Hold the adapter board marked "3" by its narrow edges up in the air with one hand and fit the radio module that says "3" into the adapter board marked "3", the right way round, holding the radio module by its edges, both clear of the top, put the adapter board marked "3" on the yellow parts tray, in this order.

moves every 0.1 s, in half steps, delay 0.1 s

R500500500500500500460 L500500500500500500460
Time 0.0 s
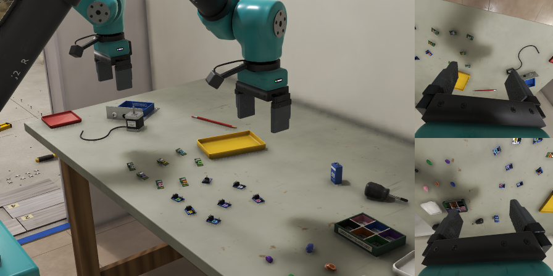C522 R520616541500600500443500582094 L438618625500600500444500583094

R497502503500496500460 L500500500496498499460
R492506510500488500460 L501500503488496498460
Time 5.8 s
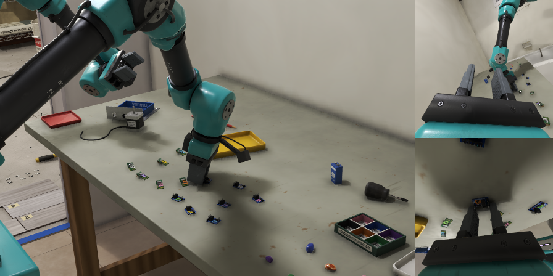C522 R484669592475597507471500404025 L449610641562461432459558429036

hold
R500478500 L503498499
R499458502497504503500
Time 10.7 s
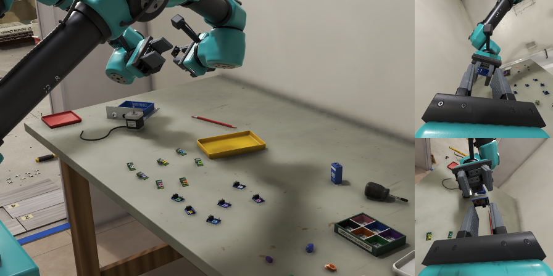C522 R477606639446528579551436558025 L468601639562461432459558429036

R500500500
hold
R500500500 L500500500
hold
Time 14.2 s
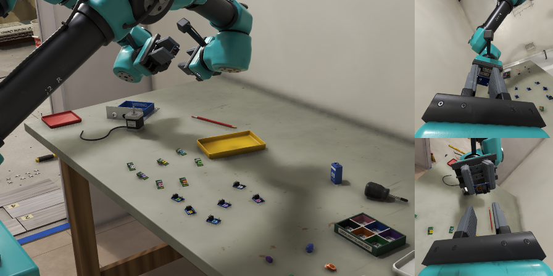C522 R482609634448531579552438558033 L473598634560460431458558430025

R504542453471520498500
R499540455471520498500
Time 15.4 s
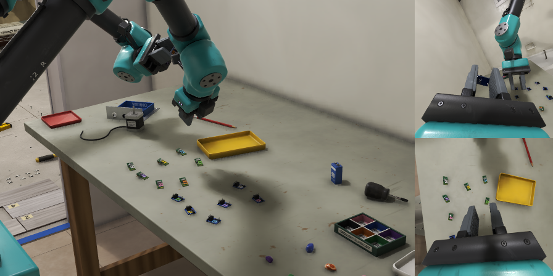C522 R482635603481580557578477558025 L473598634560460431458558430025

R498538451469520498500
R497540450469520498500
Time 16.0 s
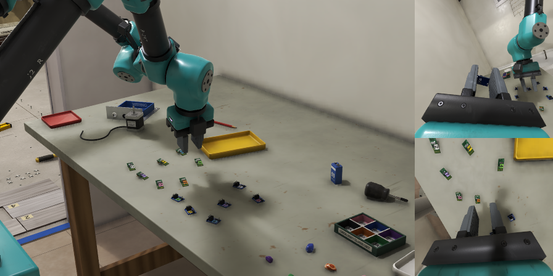C522 R481647587492595530589493544025 L473598634560460431458558430025

R498552453473518499500
R498552470481512500500
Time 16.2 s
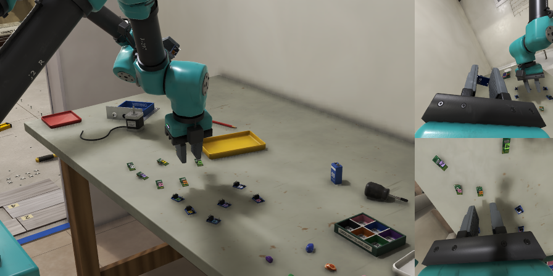C522 R481652581495598520592497538025 L473598634560460431458558430025

R498550487
R499528496498502499500
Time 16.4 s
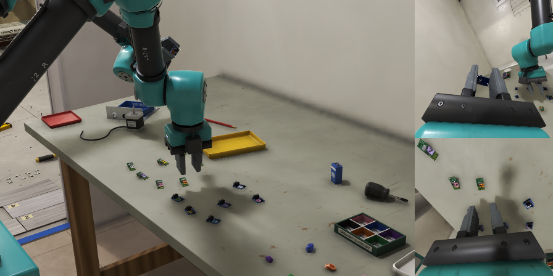C522 R480658578495599513594500534025 L473598634560460431458558430025

R500510500
hold
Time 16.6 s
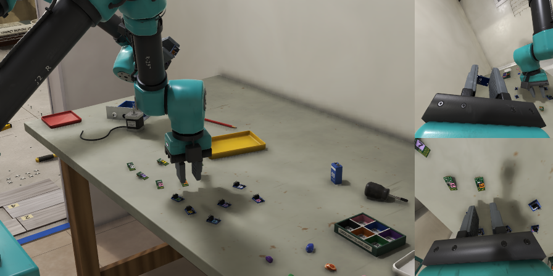C522 R480662577496599512594500533025 L473598634560460431458558430025

hold
R493506519
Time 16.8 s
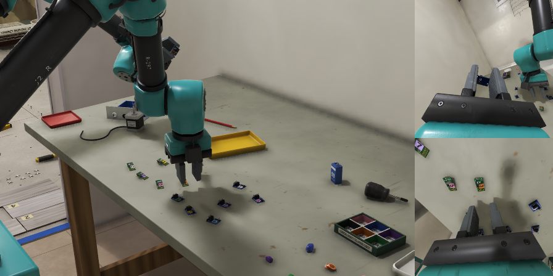C522 R480662577496599512594500533025 L473598634560460431458558430025

R487514538500498500500
R484522545
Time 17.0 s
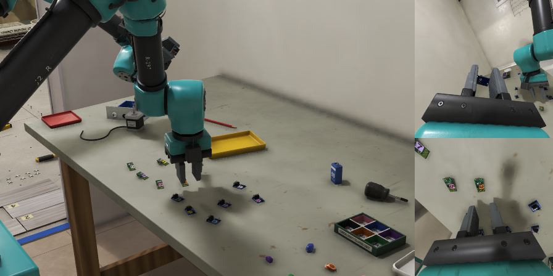C522 R480662579496599512595500533025 L473598634560460431458558430025

R486528540
R491528525
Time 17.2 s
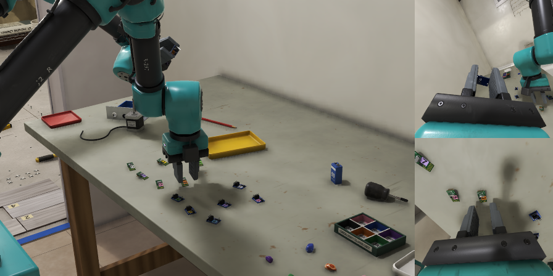C522 R478664584496599512594500534025 L473598634560460431458558430025

R497524508
R499514502
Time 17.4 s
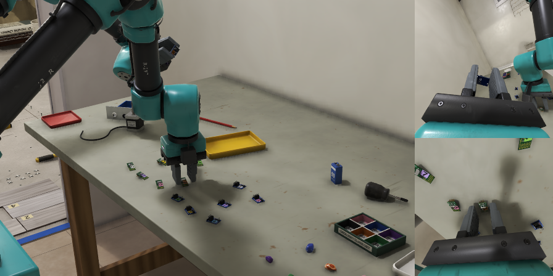C522 R477668587496599512594500534025 L473598634560460431458558430025

hold
R500500500
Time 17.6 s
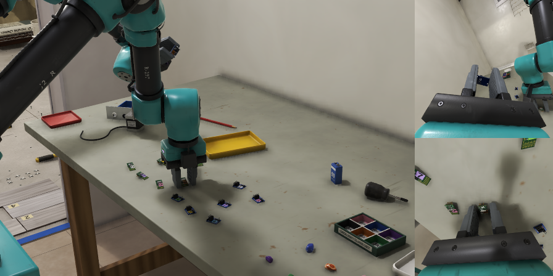C522 R477669587496599512594500534025 L473598634560460431458558430025

hold
R500500500500500500475
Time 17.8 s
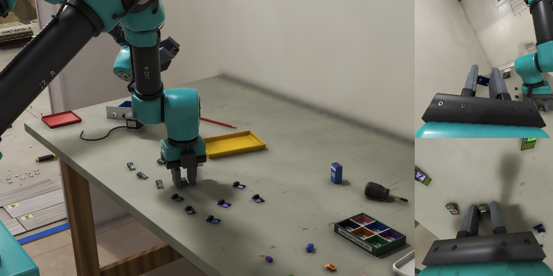C522 R477669587496599512594500534025 L473598634560460431458558430025

hold
hold
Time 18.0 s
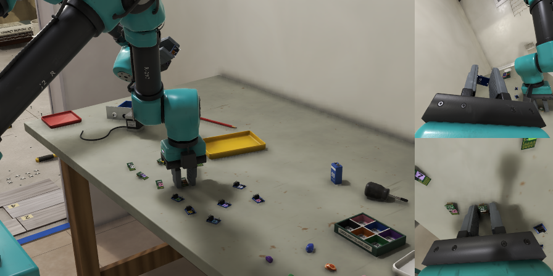C522 R477670587496599512594500534019 L473598634560460431458558430025

hold
hold
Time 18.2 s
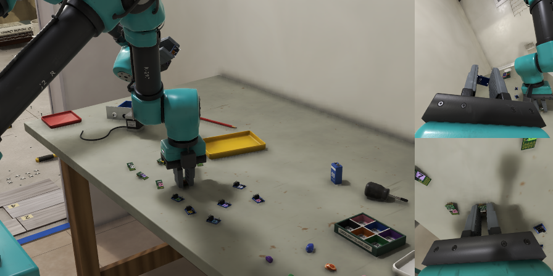C522 R477669587496599512594500534014 L473598634560460431458558430025

hold
R500478500
R501456503501500503500
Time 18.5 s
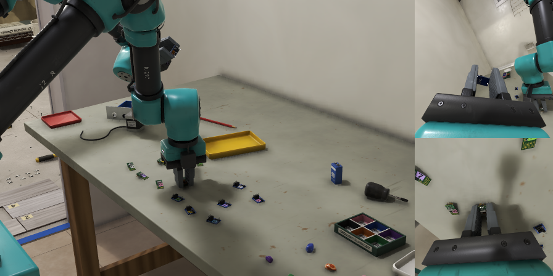C522 R477669587496599512594500534014 L473598634560460431458558430025

R502446511505502510500
R503452520506504519500 L500500500
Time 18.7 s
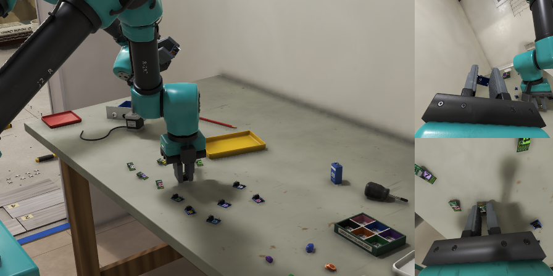C522 R477665587495599513594500534014 L473598634560460431458558430025

R503452527508504524500
R501448532511504529500
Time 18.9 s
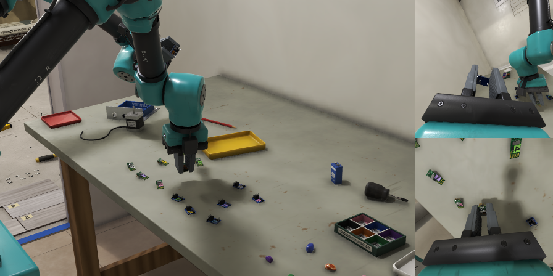C522 R477659589489598515595505532014 L473598634560460431458558430025

R502444537514506533500
R503440539517506536500
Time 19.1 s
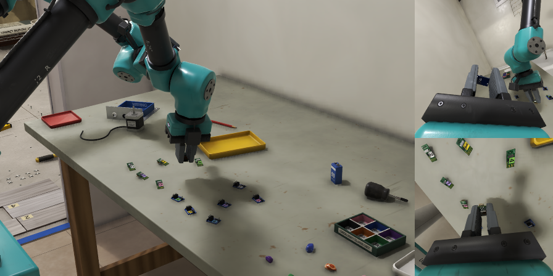C522 R477654592480596519594514531014 L473598634560460431458558430025

R503440539517506536500
R505438540516506538500
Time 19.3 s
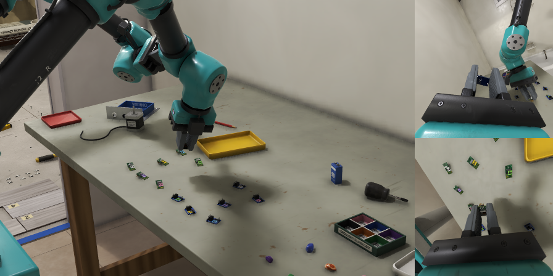C522 R478647597468591526592524530014 L473598634560460431458558430025

R505438540516506538500
R506438538516506538500
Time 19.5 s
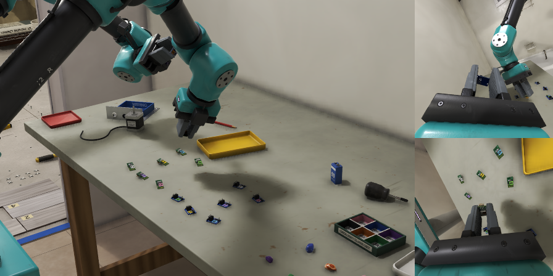C522 R478641601457585532589534530014 L473598634560460431458558430025

R505438540515506535500
R507438541515506535500
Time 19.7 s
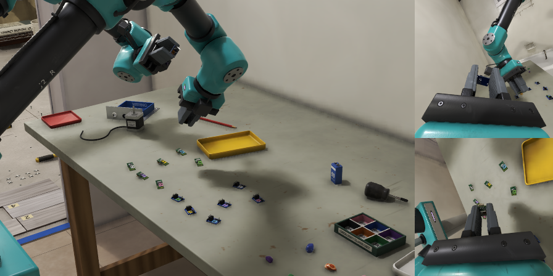C522 R478634605447576538585544530014 L473598634560460431458558430025

R507438539514506537500
R506438536514506537500
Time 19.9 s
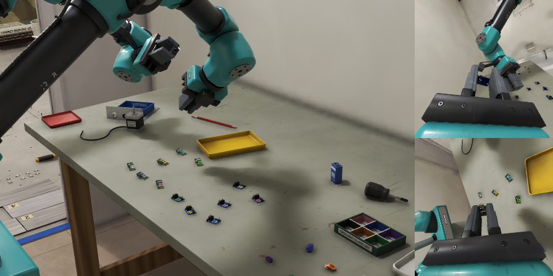C522 R479627610439567543579552531014 L473598634560460431458558430025

R506438538517506536500
R507438539517508536500
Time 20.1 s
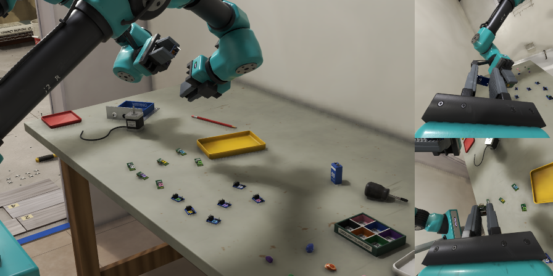C522 R480620614432555548572561533014 L473598634560460431458558430025

R507440539514508537500
R502442543513506534500
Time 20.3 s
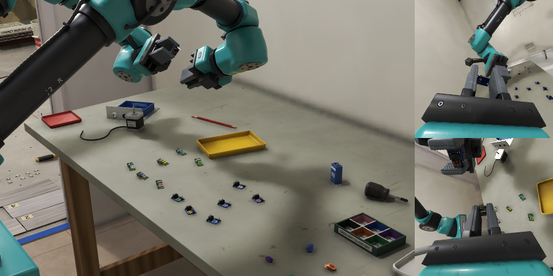C522 R480613618427543553565567535014 L473598634560460431458558430025

R493452544513504530500
R481474542508504520500
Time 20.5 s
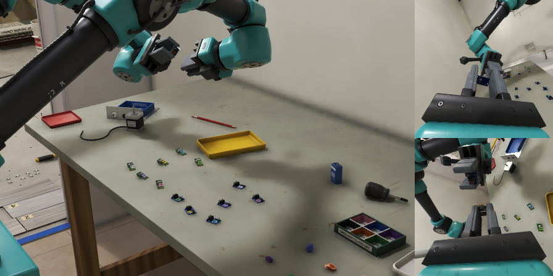C522 R481606623423530557557573538014 L473598634560460431458558430025

R475492536
R483502519
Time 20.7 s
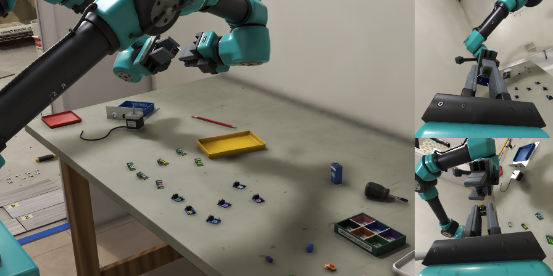C522 R479602628422522559551576540014 L473598634560460431458558430025

R496502505
hold
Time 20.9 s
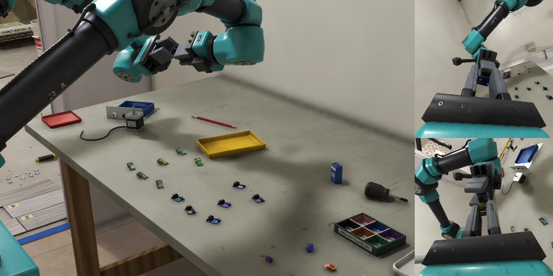C522 R476602630422522559551577540014 L473598634560460431458558430025

hold
hold
R497500503499500502500
